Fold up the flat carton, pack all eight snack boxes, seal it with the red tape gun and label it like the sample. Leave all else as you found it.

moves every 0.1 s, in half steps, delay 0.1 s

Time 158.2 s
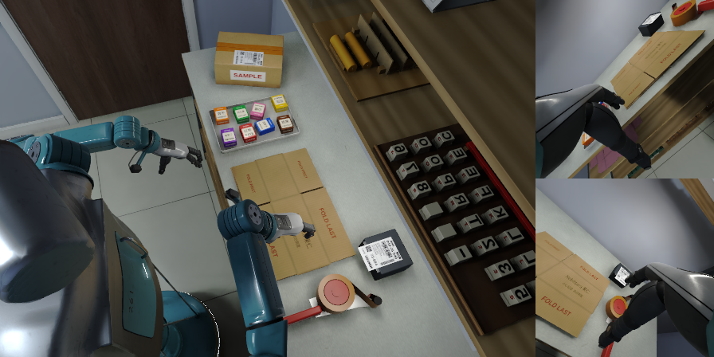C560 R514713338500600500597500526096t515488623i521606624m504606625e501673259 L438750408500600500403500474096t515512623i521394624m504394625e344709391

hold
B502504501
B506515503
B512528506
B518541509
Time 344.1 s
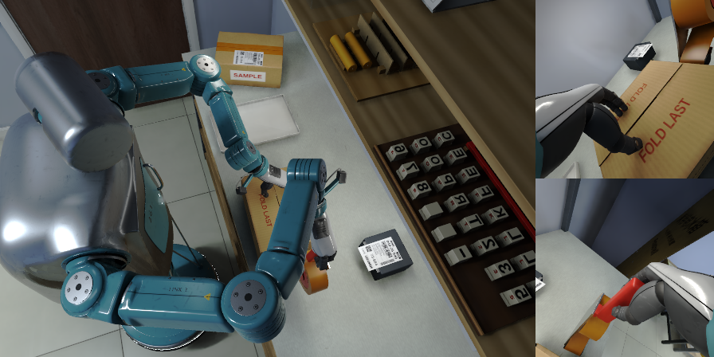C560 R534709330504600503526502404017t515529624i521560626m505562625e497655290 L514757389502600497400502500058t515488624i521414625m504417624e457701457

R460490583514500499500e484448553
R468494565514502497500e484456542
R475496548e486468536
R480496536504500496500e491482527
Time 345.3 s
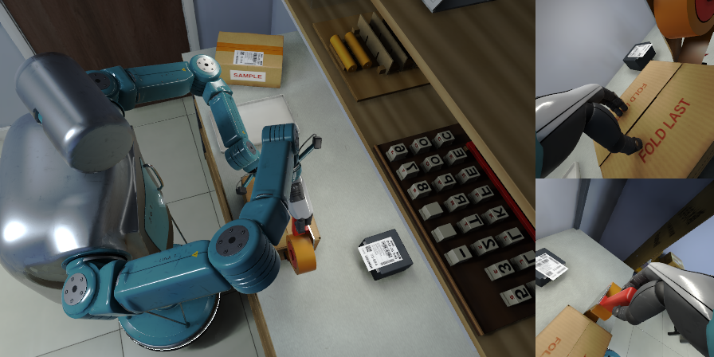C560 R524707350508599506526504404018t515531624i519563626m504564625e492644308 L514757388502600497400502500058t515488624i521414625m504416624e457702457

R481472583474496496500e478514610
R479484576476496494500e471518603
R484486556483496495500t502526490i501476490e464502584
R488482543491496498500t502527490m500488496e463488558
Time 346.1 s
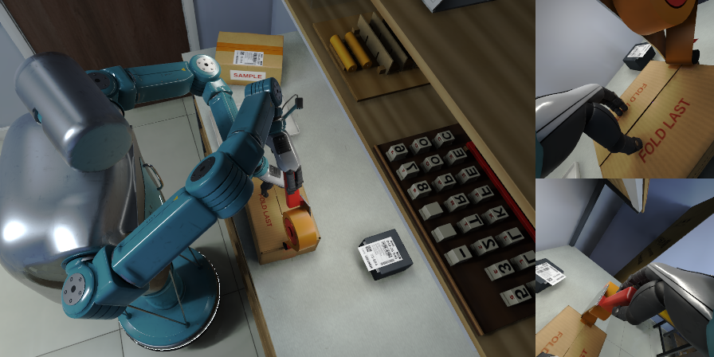C560 R518699370514597481529477407017t515530624i524561626m504563625e479645339 L514757389502600497400502500059t515488624i521414625m504414625e457701457

R492502539504498501500e480510531
Rt502526491m501490496
Rt502525491i497481492
R503502500t502524491
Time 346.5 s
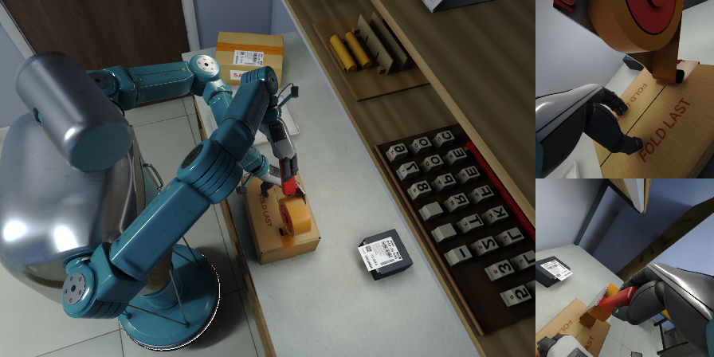C560 R516699377514597482530478407017t515530624i522561626m504563625e476646343 L514757389501600497400501500059t515488624i521414625m504413625e457702457

R504500496t502524492i498482493m500491496
R508488464507504501500i500481493
R517474428513508504500t502525491i500480492m500491496e544464410 L496518502
R525462401520506508500e556462370 L496504502
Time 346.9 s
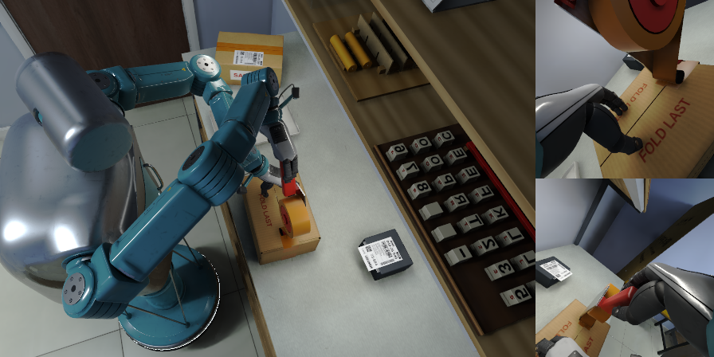C560 R517698372514598485528481406017t515530624i521561626m504562625e481642334 L514757389501600496400501500059t515488624i521414625m504413625e457702457

R528458404523498507500e536454368 L493488502
R521468454516472506500e500448416 L483472504
R509486511504442504500e486464468 L470460503500502494500t500492500i500508500m500510500
R508496545500426503500t503526491i499480492e491482489 L462472503498510485500t501480498i500516499m500514499
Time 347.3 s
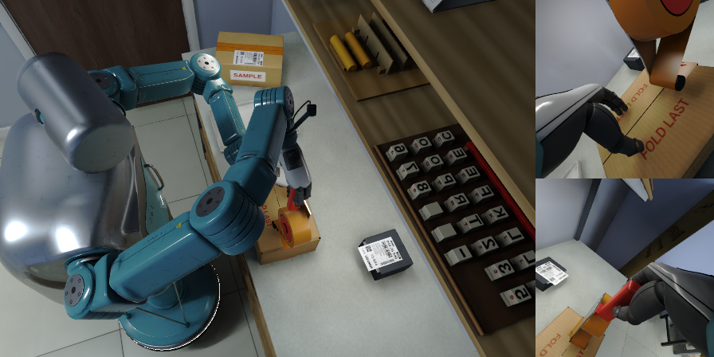C560 R522691359509600499540496409017t514530624i521561625m504562624e484633315 L512753389502600497400502500064t515492625i521414625m504413625e456699459

R511498550499424504500e499492483 L462488500494518471500t500497500i500504500m500504500
R511496545500426503500e503496479 L463494496493524464500t500498500i500504500m500503500
R509498543500426503500t503524491i500480492e507502474 L462494495494526462500t500499500i500504500m500504500
R509496546500424503500e511506473 L462494498494526462500t500497500i500505500m500505500
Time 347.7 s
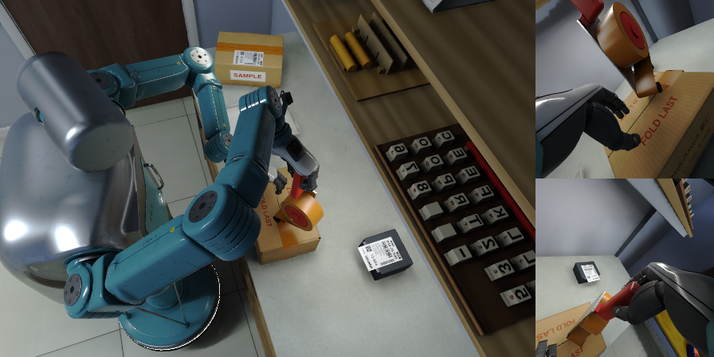C560 R524691369506600503582497443016t514530624i519561626m504562625e484632311 L504750388522597492404523513046t515484625i521423625m504422625e447703467

R512498546500424503500t503523492i501481493e514510470 L463498499494526462500t500496500i500505500m500505500
R511498545500424503500e516514471 L467512497493522466500t500496500i500504500m500505500
R508498545500426503500 L473522497495518473500t500496500i500504500m500505500
R501498550501426501500 L483518498498512485500t500496500i500504500m500505500
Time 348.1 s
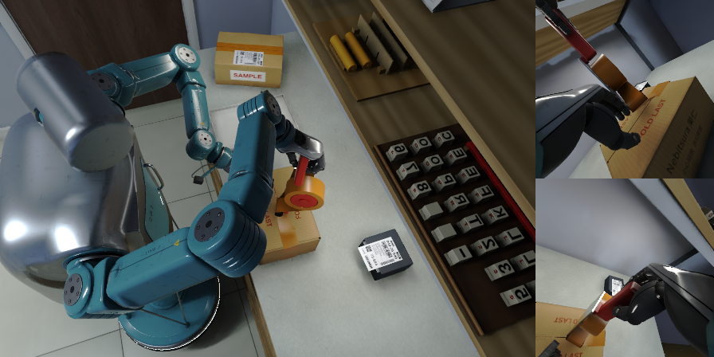C560 R526691379501600504600499495016t515530624i521561626m504562625e488635305 L498750387544588482416547527034t515478625i521429625m504429625e435709473

R491498557503426500500t503521493i499483493m500492497 Lt500496500i500504500m500505500
R478498566504424498500e517528496 L500502500500500497500t500495500i500504500m500505500
R464498572506424497500e514526505 Lt500495500i500504500m500505500
R454498577508424497500t502520493e516532515 Lt500495500i500504500m500505500
